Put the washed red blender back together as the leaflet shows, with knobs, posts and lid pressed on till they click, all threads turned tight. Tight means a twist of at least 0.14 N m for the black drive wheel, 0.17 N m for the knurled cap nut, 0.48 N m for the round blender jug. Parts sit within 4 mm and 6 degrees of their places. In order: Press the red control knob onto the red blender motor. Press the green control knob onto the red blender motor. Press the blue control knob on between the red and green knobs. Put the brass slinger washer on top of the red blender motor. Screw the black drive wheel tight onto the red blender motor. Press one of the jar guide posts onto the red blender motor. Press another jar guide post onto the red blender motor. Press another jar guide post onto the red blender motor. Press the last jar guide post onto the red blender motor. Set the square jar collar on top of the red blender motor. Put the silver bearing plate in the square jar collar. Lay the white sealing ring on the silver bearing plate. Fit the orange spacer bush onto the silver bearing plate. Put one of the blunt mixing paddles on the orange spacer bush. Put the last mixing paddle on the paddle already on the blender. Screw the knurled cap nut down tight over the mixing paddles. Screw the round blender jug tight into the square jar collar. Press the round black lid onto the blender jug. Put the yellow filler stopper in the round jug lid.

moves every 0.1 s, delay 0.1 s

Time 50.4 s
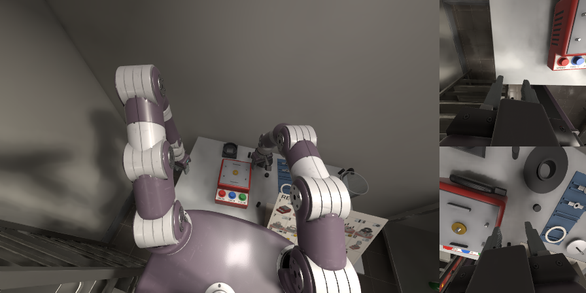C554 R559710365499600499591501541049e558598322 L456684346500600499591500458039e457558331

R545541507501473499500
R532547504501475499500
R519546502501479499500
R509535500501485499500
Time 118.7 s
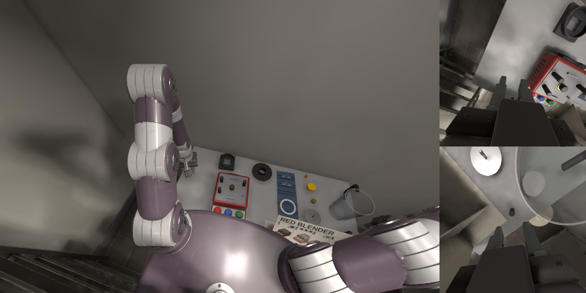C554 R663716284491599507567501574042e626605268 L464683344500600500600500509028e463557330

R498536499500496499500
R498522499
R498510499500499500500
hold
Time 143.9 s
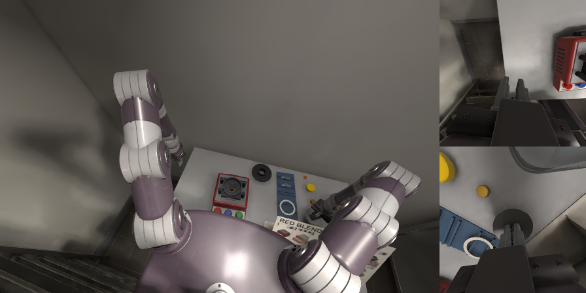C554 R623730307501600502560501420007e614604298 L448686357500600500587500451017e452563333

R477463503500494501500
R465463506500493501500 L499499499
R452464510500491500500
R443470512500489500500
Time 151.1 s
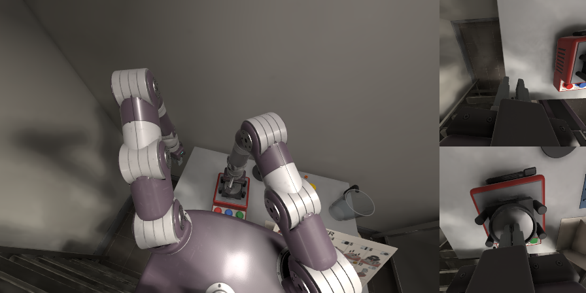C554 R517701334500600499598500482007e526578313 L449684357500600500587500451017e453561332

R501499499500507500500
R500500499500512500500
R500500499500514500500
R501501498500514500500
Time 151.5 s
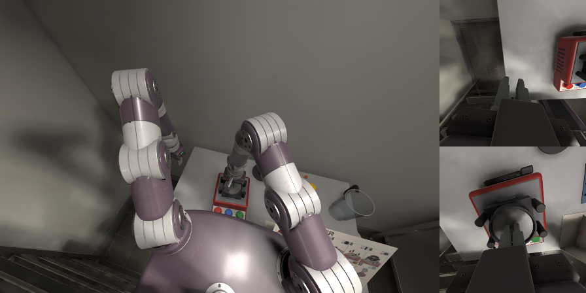C554 R517701334500600499596500470007e526578313 L449684357500600500587500451017e453561332

R501500498500514500500
R501500498500513500500
R501500499500510500500
R501500499500507500500
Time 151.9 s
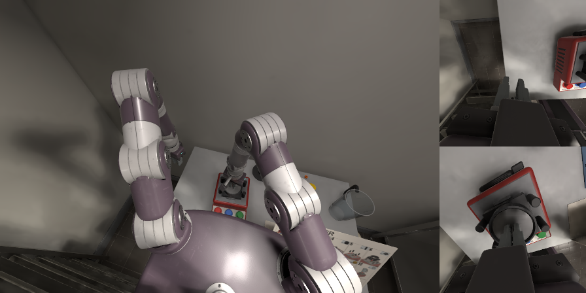C554 R517701334500600500588500452007e526578313 L449684357500600500587500451017e453561332

R501500499500505500500
R501500498500504500500
R501500498500505500500
R501500499500506500500
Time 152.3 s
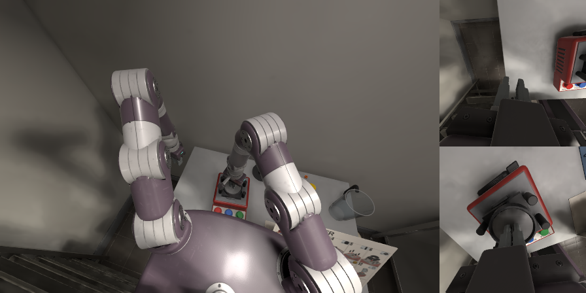C554 R517701334500600500584500445007e526578313 L449684357500600500587500451017e453561332

R501500499500509500500
R500500499500512500500
R500500499500514500500
R501500499500514500500
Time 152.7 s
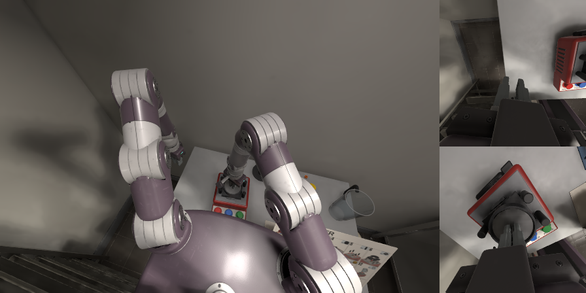C554 R517701334500600499574499433007e526578313 L449684357500600500587500451017e453561332

R501500499500510500500
R501500499500506500500
R501500498500505500500
R501500498500505500500
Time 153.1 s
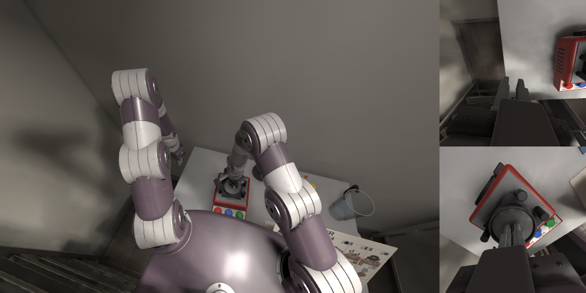C554 R517701334500600500563499423007e526578313 L449684357500600500587500451017e453561332

R501500499500504500500
R500499499500505500500
R500499499500509500500
R500500499500513500500
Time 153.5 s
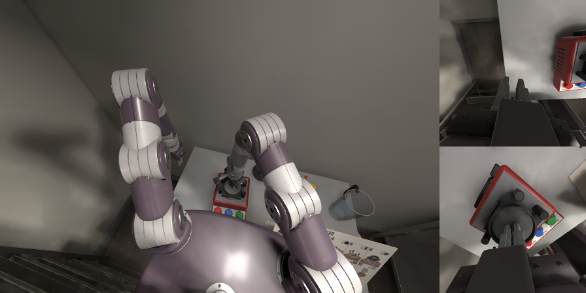C554 R517701334500600499558499418007e526578313 L449684357500600499587500451017e453561332

R501500498500514500500
R501499499500499500500
hold
hold
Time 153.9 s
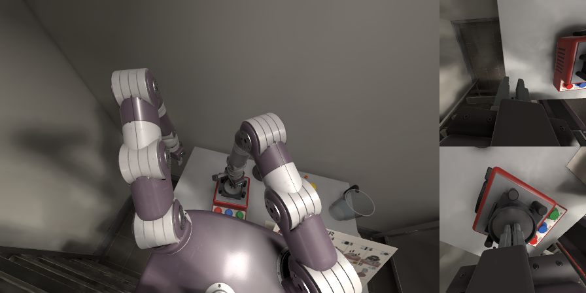C554 R517701334500600499551499414007e526578313 L449684357500600499587500451017e453561332

hold
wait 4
R500500499
R500502499
R501504498
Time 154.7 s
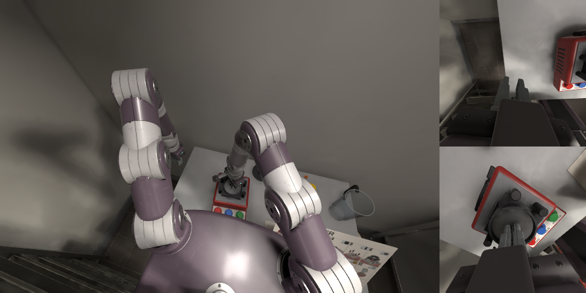C554 R517702334500600499552499414007e526579314 L449684357500600500587500451017e453561332

R501504498
R501503499
R500503499
R500504499
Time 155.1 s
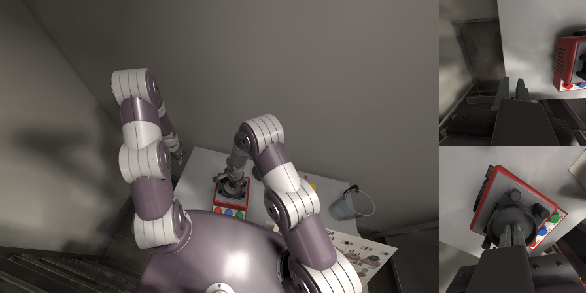C554 R517704334500600499552499414007e526581314 L449684357500600500587500451017e453561332

R501504499
R501499499
hold
R501499499
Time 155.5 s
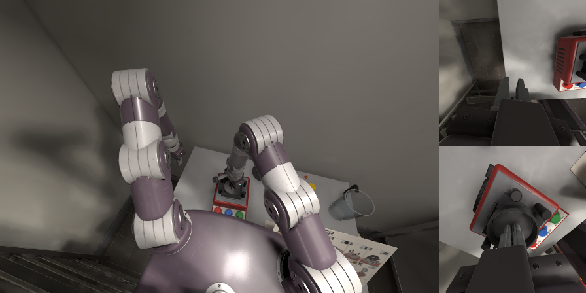C554 R517704334500600499552499415007e526581315 L449684357500600500587500451017e453561332

hold
hold
hold
R501499499500500500511
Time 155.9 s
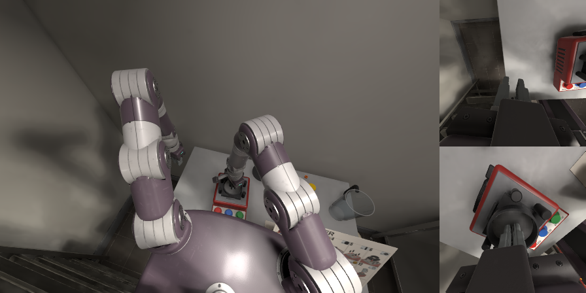C554 R517704334500600499552499414007e526581314 L449684357500600500587500451017e453561332

hold
hold
hold
R500496498
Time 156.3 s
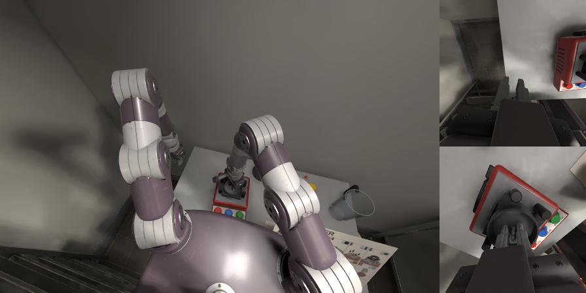C554 R517704334500600499552499414018e526581314 L449684357500600499587500451017e453561332

R500485498
R501473499501499500510
R504462498501497500500
R509461497500493500500
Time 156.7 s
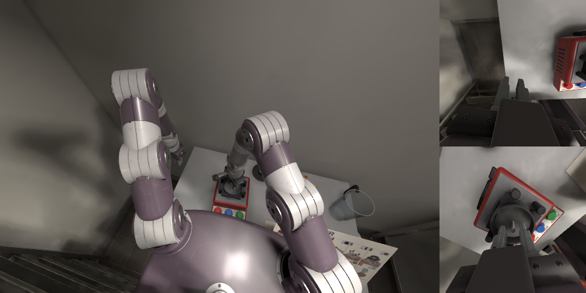C554 R517694334500600500554500416028e528572310 L449684357500600499587500451017e453561332

R521478495499490500500
R535499493499488500500
R546516491500487500500
R553527489500486500500
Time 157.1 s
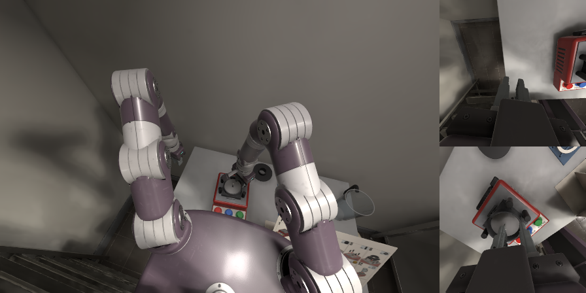C554 R531691331500600500567500426028e537568311 L449684357500600500587500451017e453561332

R556531488500484500500
R557532486500484499500
R556532486500484499500
R556532487500484500500
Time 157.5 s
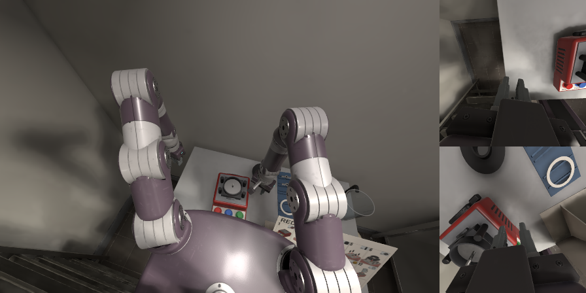C554 R558707326500600499585500447028e555579319 L449684357500600500587500451017e453561332

R556531489501484500500
R556531489501484499500
R556532488501485499500
R554532488500486499500
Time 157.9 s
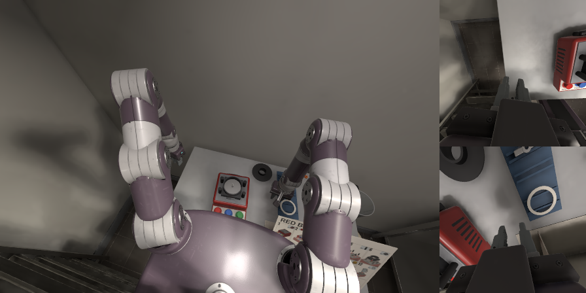C554 R579719322499600500594501465028e579593320 L448684357500600500587500451017e453561332

R548533489500487499500
R539533491500489499500
R523528495501492499500
R509519497501495499500
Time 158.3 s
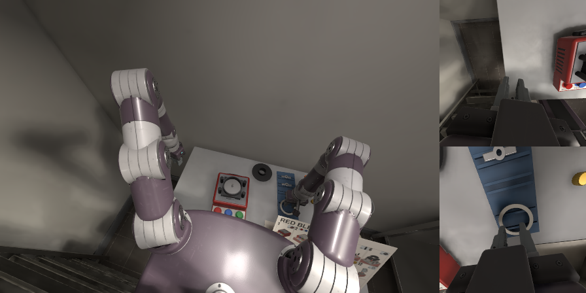C554 R595733319499600499598501481028e593606316 L448684357500600500587500451017e452561332

R502509499
R500503500
hold
hold
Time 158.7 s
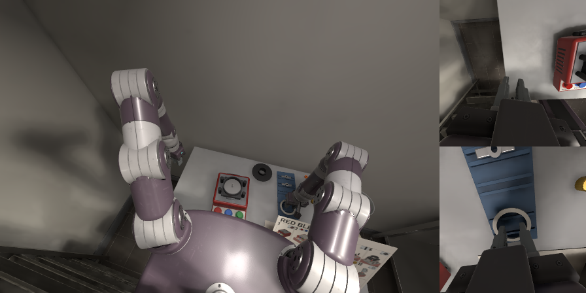C554 R596736319500600500599500483028e594609316 L448684357500600500587500451017e453561332

hold
hold
R499499499
hold
hold
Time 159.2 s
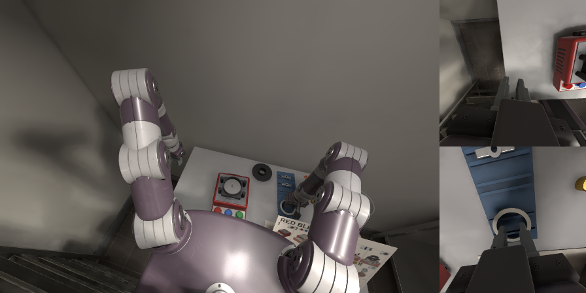C554 R595736319500600500599500483028e594609316 L448684357500600500587500451017e453561332

R500500499
R499504499
R499509499
R499510499
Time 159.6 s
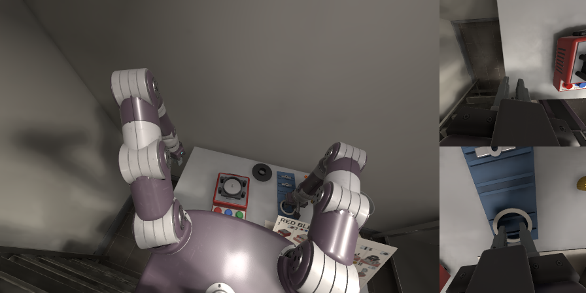C554 R595738319500600500599500483028e594611316 L448684357500600500587500451017e453561332

R500507500
R499504499
hold
hold
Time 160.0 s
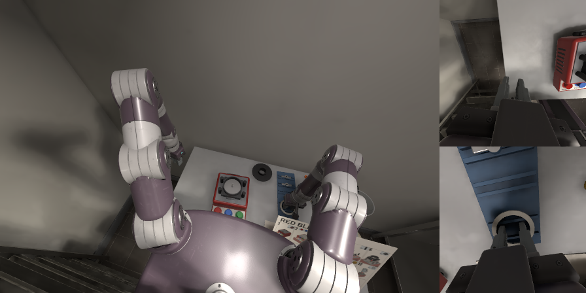C554 R595740319500600500599500483028e594614316 L448684357500600500587500451017e453561332

hold
R501499500
R501499500500500500518
hold
R500499499
hold
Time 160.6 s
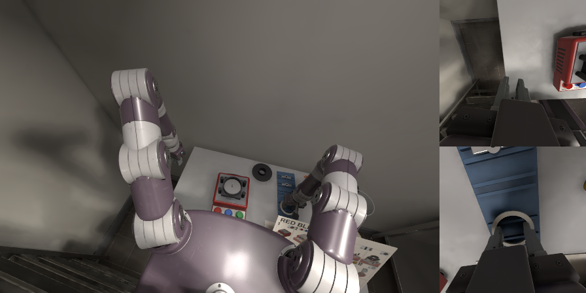C554 R595740319500600500599500483044e594613316 L448684357500600500587500451017e453561332

R500497499
R499488499
R495477500
R484465502
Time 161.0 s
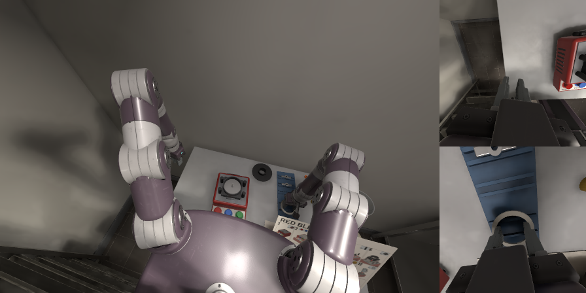C554 R594735319500600500599500483044e593608316 L448684357500600500587500451017e452561332

R473456504
R463456507
R456460508
R452465509
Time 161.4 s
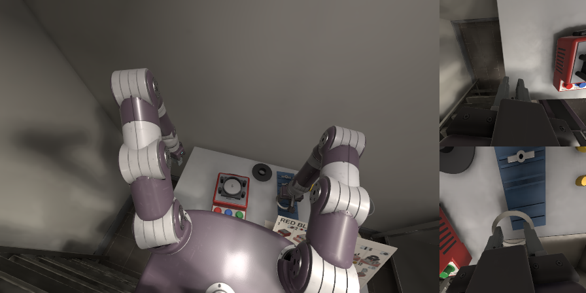C554 R580717322501600500599499483044e579590319 L448684357500600499587500451017e453561332

R450468509
R449469509
R448470509
R448470510
